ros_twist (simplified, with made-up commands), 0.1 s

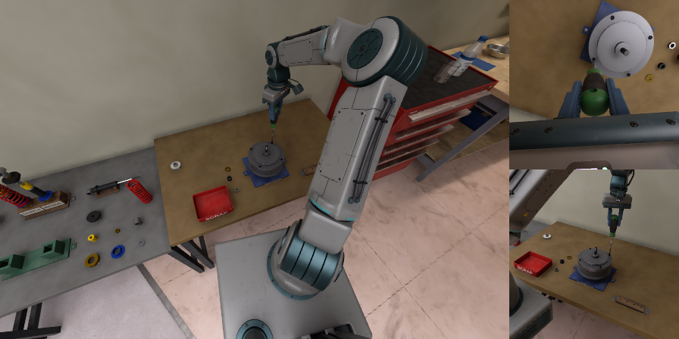R 588 -80 273, -3 -2 -100, -62 78 0, 31. Base. Head -12 55. Camera -7 135 796, 55 -12 -82, -22 -98 0

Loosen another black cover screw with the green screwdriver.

twist: {linear: {x: -0.001, y: 0.000, z: 0.000}, angular: {x: 0.03, y: 0.01, z: 2.18}}
gripper: {position: 0.021}
cmd_vel: {linear: {x: 0.000, y: 0.000}, angular: {z: 0.00}}
head: {pan: 0.00, tilt: 0.00}
